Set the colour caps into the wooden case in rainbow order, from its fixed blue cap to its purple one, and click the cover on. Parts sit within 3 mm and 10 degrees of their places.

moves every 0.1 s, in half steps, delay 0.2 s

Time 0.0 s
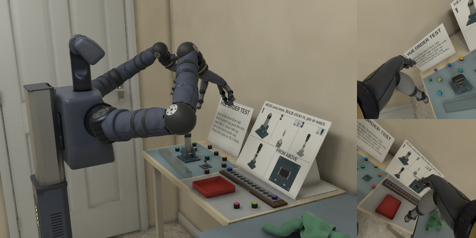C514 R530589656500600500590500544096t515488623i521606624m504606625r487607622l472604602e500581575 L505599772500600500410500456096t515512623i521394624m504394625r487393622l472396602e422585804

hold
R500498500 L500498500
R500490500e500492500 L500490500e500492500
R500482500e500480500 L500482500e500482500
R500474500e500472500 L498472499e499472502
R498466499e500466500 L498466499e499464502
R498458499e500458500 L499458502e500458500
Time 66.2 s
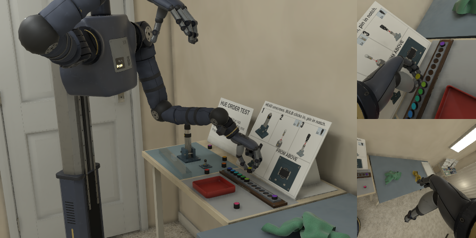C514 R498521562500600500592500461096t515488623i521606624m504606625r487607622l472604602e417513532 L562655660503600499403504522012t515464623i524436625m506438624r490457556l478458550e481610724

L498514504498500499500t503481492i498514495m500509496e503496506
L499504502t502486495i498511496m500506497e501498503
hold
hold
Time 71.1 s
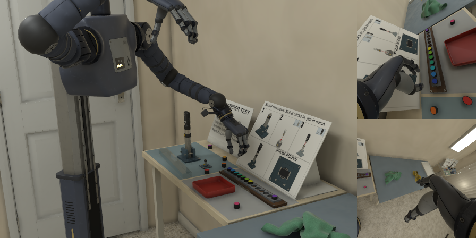C514 R498521562500600500592500461096t515488623i521606624m504606625r487607622l472604602e417513532 L554649698501600499433502574032t515477625i524429625m507430625r490460566l479460560e488582774

L493500566501522503500
L490502558499522502500
L487504556500520500500
L483508554500520500500
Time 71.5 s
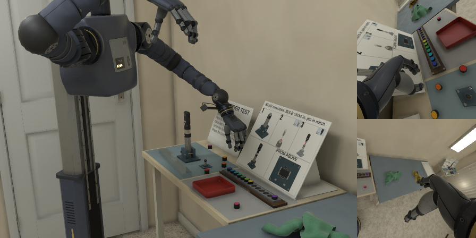C514 R498521562500600500592500461096t515488623i521606624m504606625r487607622l472604602e417513532 L554649712501600499447501585032t515477625i524429625m507430625r490460566l479460560e492565784

L482512556502522501500
L479518557502522501500
L477526558499522502500
L479536550499520502500
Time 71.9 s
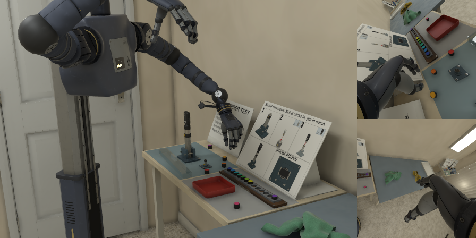C514 R498521562500600500592500461096t515488623i521606624m504606625r487607622l472604602e417513532 L550651726501600500463500593032t515477625i524429625m507430625r490460566l479460560e491559787

L484542539502516501500
L491536522503510499500
L496526507
L499512502
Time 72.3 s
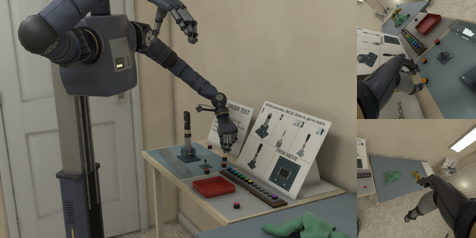C514 R498521562500600500592500461096t515488623i521606624m504606625r487607622l472604602e417513532 L546659736500600500475500597032t515477625i524429625m507430625r490460566l479460560e487563787

L500504500
L500500500500500500500
hold
hold
L502508501
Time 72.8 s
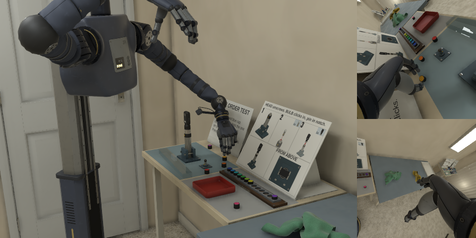C514 R498521562500600500592500461096t515488623i521606624m504606625r487607622l472604602e417513532 L546661736500600500476500597032t515477625i524429625m507430625r490460566l479460560e486566786

L503516499t500497500i500503500m500503500
L501522498t500492498m500503499
L498524499t500496500m500503500
L500518500t500495499i500501500m500502500
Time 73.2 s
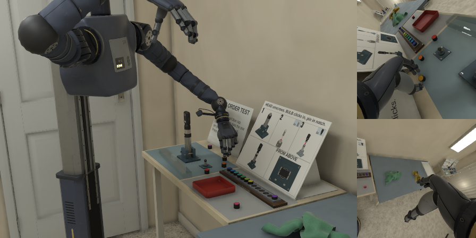C514 R498521562500600500592500461096t515488623i521606624m504606625r487607622l472604602e417513532 L547664736500600500476500597029t515475625i524431625m507432625r490460566l479460560e486567785

L500512500t501487496i499506498m499506498r500499498l500500498
Lt500497500i500502500m500502500r500499500l500501500
Lt501492498i500505499m500504499r500500498l500500499
Lt501487496i499507499m500507498r500500497l500500497
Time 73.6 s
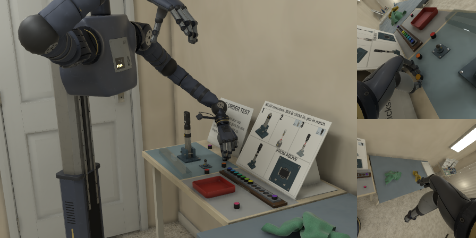C514 R498521562500600500592500461096t515488623i521606624m504606625r487607622l472604602e417513532 L546667736500600500476500597015t515466623i523435624m506436624r490460565l479460559e486571783

Lt503477490i498512496m499511495l501500497
L500498500t503477490i498512496m499511495r500500497l501499498
L501488498t503476490i498514496m499512495r500500497l501499498
L503474495i498515495l500500498
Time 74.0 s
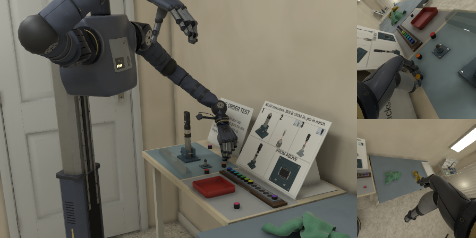C514 R498521562500600500592500461096t515488623i521606624m504606625r487607622l472604602e417513532 L546667736500600500476500597013t516464622i523436625m506437624r490460562l479461556e486571783

L510460476500494500500m500512495r500500497l500500498
L519452454498486499500l500500498e522468509
L528456438498482499500
L530464430500480500500r500499498l500499498
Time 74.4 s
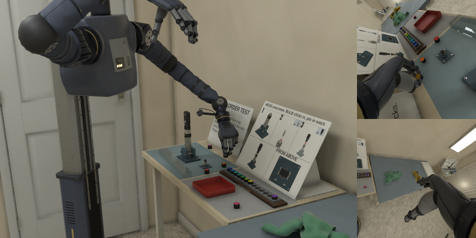C514 R498521563500600500592500461096t515488623i521606624m504606625r487607622l472604602e417513532 L548661733500600500473500596012t516464623i523436625m505438624r490460559l479460554e487567785

L527472431500478500500
L523478438498478499500
L517482441497480501500t502477490r499499499l500499499
L513484444498480499500
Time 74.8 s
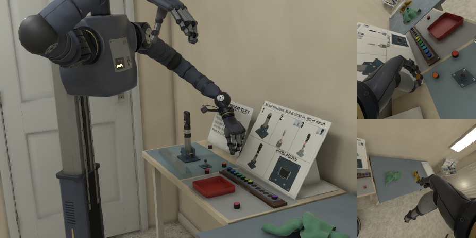C514 R498521562500600500592500461096t515488623i521606624m504606625r487607622l472604602e417513532 L554654718501600500458500591012t516464623i523436625m505438624r491459557l478459551e493564784

L510486446498478499500
L506486445500478500500
L504484439500474500500
L504484432498470499500
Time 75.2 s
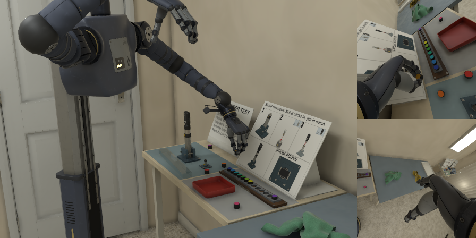C514 R498521562500600500592500461096t515488623i521606624m504606625r487607622l472604602e417513532 L557650706501600499445501583012t515464623i523436625m505438624r490458556l478458551e495568780

L501484428498466499500
L502482427501464498500
L505484426501464498500
L507490425499464497500
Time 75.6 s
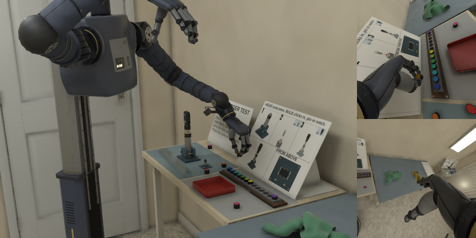C514 R498521562500600500592500461096t515488623i521606624m504606625r487607622l472604602e417513532 L557647691501600498427502568012t515464623i523436625m505438624r490458556l478458551e493580773

L510502424501464498500
L514510426500464500500
L518516426500464500500
L520524427501464498500
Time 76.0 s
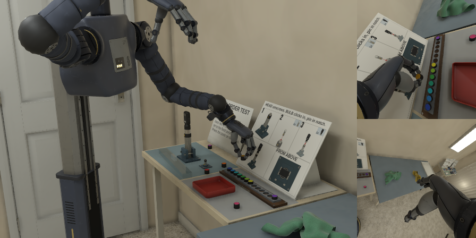C514 R498521562500600500592500461096t515488623i521606624m504606625r487607622l472604602e417513532 L559646674502600499411502546012t515464623i523436625m505438624r490458556l478458551e490596755

L520532427501466498500
L519540433501470498500
L515546449501476498500
L509550469501484498500
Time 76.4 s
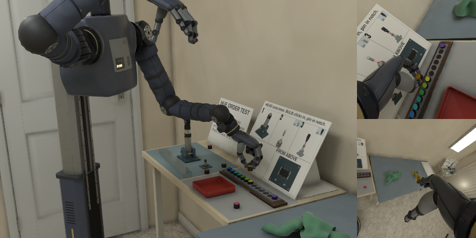C514 R498521562500600500592500461096t515488623i521606624m504606625r487607622l472604602e417513532 L562651660502600499403502523012t515464623i523436625m505438624r490458556l478458551e489606732

L505540487e504500479
L501528498e509496500
L501514503e506498505
hold
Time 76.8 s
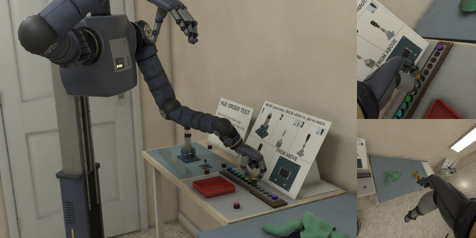C514 R498521562500600500592500461096t515488623i521606624m504606625r487607622l472604602e417513532 L565661652503600500401503511012t515464623i523436625m505438624r490458556l478458551e489607719

hold
hold
hold
hold
